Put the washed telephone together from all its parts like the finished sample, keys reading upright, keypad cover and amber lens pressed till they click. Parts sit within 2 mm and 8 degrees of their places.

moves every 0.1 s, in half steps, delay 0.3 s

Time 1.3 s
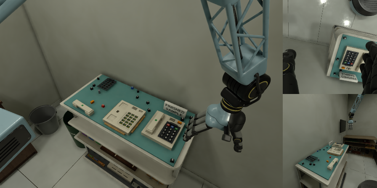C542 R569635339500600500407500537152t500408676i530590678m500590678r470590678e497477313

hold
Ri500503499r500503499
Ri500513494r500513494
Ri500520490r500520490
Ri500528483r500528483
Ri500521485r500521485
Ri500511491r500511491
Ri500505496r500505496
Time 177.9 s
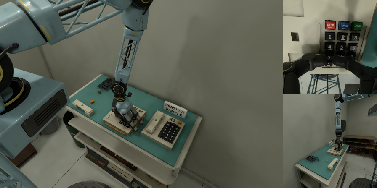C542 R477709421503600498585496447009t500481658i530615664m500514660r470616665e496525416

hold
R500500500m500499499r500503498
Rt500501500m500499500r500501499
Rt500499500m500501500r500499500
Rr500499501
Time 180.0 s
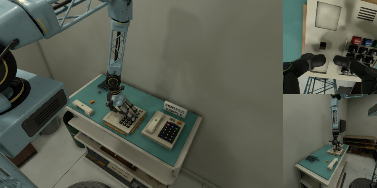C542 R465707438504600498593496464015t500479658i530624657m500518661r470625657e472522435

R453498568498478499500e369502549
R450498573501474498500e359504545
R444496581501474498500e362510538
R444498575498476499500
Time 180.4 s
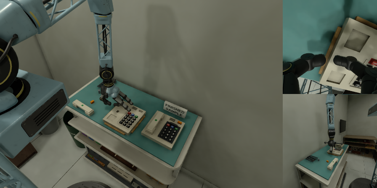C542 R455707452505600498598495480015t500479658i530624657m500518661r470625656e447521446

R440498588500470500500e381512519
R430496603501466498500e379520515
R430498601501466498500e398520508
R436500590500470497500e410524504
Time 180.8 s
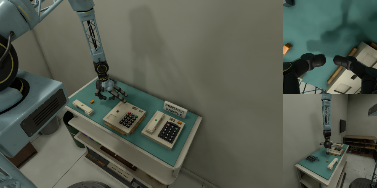C542 R444706468505600500600495498015t500479658i530624657m500518661r470625656e420524452

R454502566501478498500e435524502
R469502545501486498500e463514500
R485502524500492500500e486512501
R494502510502496501500e497504500
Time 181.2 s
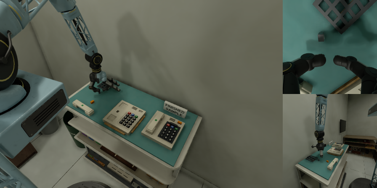C542 R430706488506600501598494521015t500479658i530624657m500518661r470625656e400529454

Re504502501
hold
hold
R500502500
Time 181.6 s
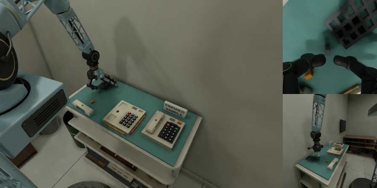C542 R427706493506600501596494527015t500479658i530624657m500518661r470625656e398530454

R500510500501502498500
R497520500501504498500
R497524500501504498500
R498522499
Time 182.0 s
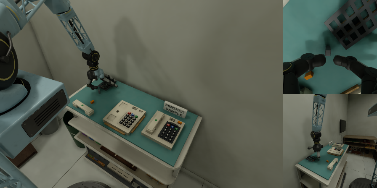C542 R427707493506600502596494526015t500479658i530624657m500518661r470625656e398531454

R500516497
R501510498
hold
hold
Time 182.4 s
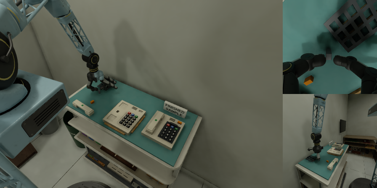C542 R427711493507600502597493524015t500479658i530624657m500518661r470625656e398535454

hold
Rt500504500m500496500
Rt500506500m500494500
hold
Rt500505499m500494499
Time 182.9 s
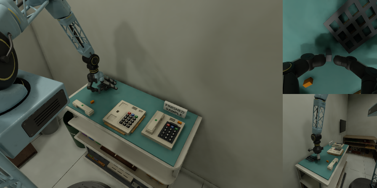C542 R427712493507600502597493524014t500480658i530624657m500517661r470625656e398536454

Rt500500499i500499502m500497498r500498502
Ri500497503r500494505
Ri500494505r500493506
Rt500501499i500493506r500493505
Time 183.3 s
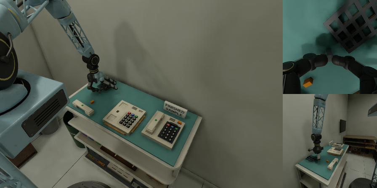C542 R427712493507600502597493524007t500484659i530624657m500514661r470625656e398535454

R500500500i500493506r500494505
hold
hold
Rt500502499i500499500m500497499r500498501
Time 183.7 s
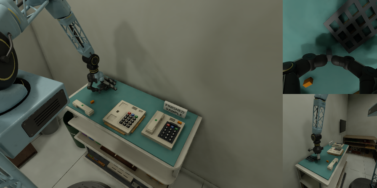C542 R427712493507600502597493524007t500483658i530619662m500513660r470617663e398535454

R503496497500502500500
R510492485500506500500
R521486473500512500500i500499501
R537482453500522500500
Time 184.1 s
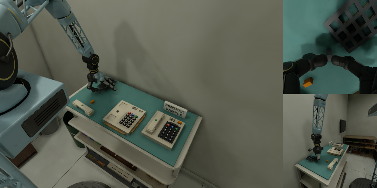C542 R427712493507600502597493524007t500483658i530614665m500513660r470613666e398535454

R552480434499530502500
R566482417499536502500
R574480408499542502500
R577482400500544500500
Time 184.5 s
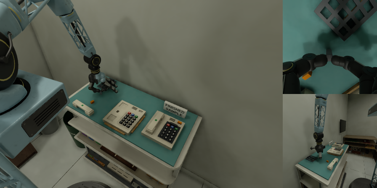C542 R434709483507600501599493509006t500483658i530614666m500513660r470614666e406529454

R577482400500544500500
R573484405499542502500
R571488411499540502500
R565494418497536500500
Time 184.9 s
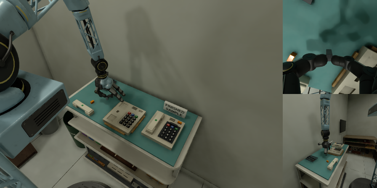C542 R450705463507600500597493478006t500483658i530613666m500513660r470614666e430521450

R558500426497532500500
R541504446500524500500
R527506462500516500500
R514506480500508500500
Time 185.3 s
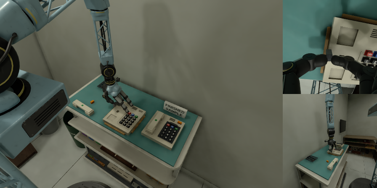C542 R463703446506600497588493453006t500483658i530613666m500513660r470614665e454518443

R504504493
hold
hold
R500502494503498500500
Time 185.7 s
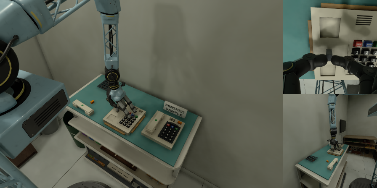C542 R467704440506600497584493447006t500483658i530613666m500513660r470614665e464519438

R498502493507498498500
R500500494507498498500
hold
hold
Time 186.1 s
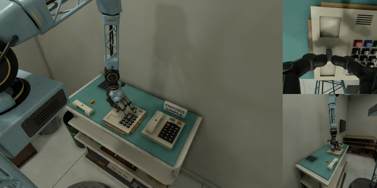C542 R467705440507600499585494447006t500483658i530613666m500513660r470614665e469520435

R496502502
hold
hold
hold
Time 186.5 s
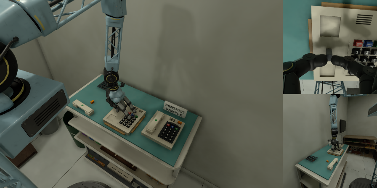C542 R466705440507600500585494448006t500483658i530613666m500513660r470614665e472520434

R500500500
hold
hold
R500502500
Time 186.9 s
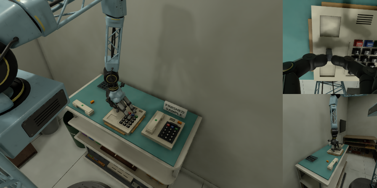C542 R467705440507600501585494448006t500483658i530613666m500513660r470614665e472520434

R499504502499502502500
R497504500
R497504500
R500504500
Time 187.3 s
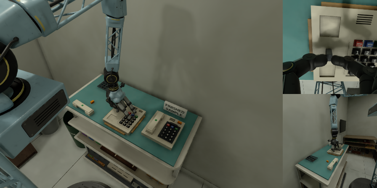C542 R467705440506600500585495447006t500483658i530613666m500513660r470614665e472520434

R503506500
R500508500
R500510500
R500512500
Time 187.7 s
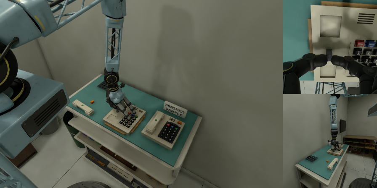C542 R467706440506600500585495447006t500483658i530613666m500513660r470614665e472521434

R501514498
R500514500
hold
hold
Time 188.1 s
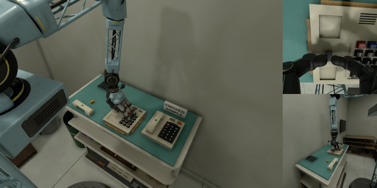C542 R467709440506600500585495447006t500483658i530613666m500513660r470614665e473524434

hold
Rt500501499m500499499
Rt500501500m500499500
Rt500499500m500501500
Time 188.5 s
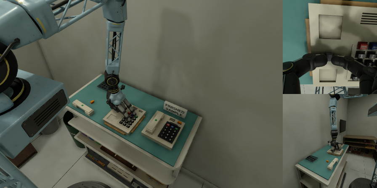C542 R467710440506600500585495447006t500483658i530613666m500513660r470614665e473525435

hold
Rt500498500m500502500
Rt500496500i500505496m500505500r500505496
Rt500498500i500508493r500508494
Ri500509493r500508494
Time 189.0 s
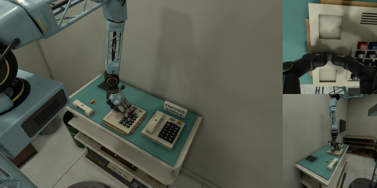C542 R467710440506600500585495447008t500482658i530613666m500513660r470614665e473525435

Ri500507495r500506495
Ri500504497r500504497
Ri500501499
R498498499i500501499
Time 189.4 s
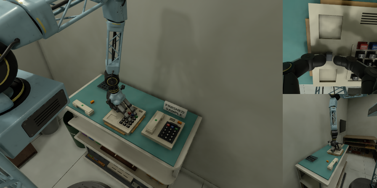C542 R467710440506600500585495447014t500480658i530622659m500518661r470621660e473525435

R497494500
R495486503i500502498
R485480508
R467478517499502502500
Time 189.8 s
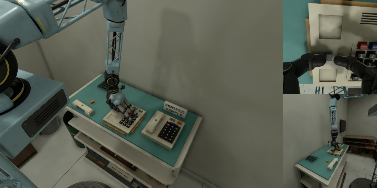C542 R466710440506600500585495447015t500480658i530623659m500518661r470625657e473524434

R447482528i500503497
R425490539
R413496547497502500500
R413502547e383502547
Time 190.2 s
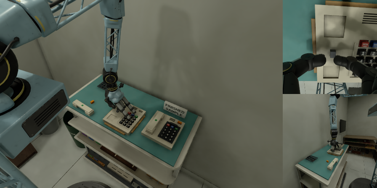C542 R462706442505600500584495446015t500480658i530623659m500518661r470625657e465520438

R417506545498502499500
R428508538498502499500
R435506536500502500500
R437506533500502500500
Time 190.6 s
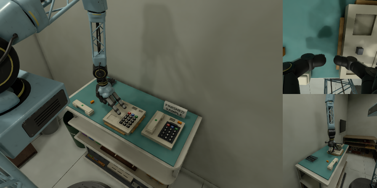C542 R444705451505600498583495445015t500480658i530623659m500518661r470625657e442520447

R439508532499502502500e364514518
R435510533497502500500e358522513
R436510532e375522504
R455508522e411518500
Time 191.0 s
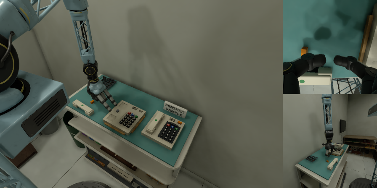C542 R431707459505600498582494444015t500480658i530623659m500518661r470625657e415522452

R476506513500502500500e449512498
R492504506e484506500
Re497504500
R500500500
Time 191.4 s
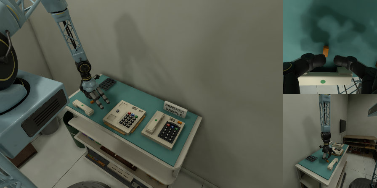C542 R420709465506600497582493443015t500480658i530623659m500518661r470625657e395526453

hold
hold
hold
R502510501500512500500
